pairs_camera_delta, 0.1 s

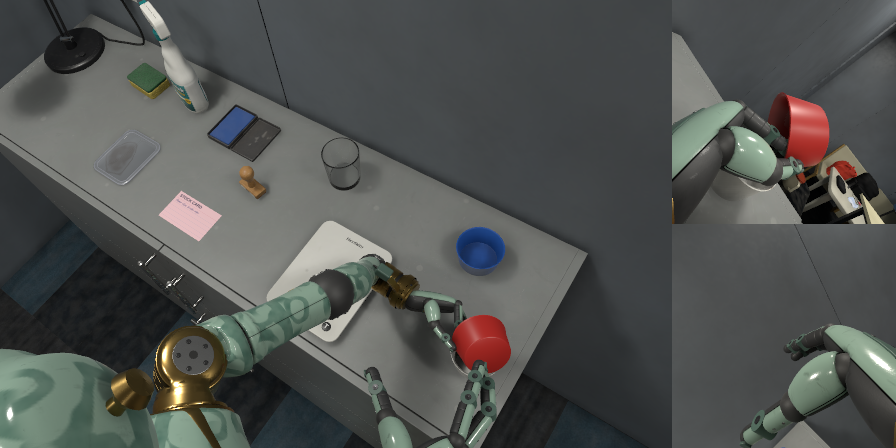R 83 140 518, 7 -75 66, 97 -9 -21, 81, tips 13 -10 103, 18 89 104, 3 90 105. L 200 197 925, 23 79 -56, -97 18 -15, 0, tips 12 -31 105, 17 -42 105, 4 -44 105. Camera 1016, -12 -50 -86

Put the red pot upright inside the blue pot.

R: position x=+0 y=+0 z=+0 rotation rx=+0.1 ry=+0.0 rz=+0.0 | L: position x=+0 y=-1 z=+0 rotation rx=+1.0 ry=-0.2 rz=+0.0 thumb thumb_x=+2 thumb_y=-15 thumb_z=-5 index index_x=+0 index_y=+7 index_z=-3 middle middle_x=+0 middle_y=+5 middle_z=-2
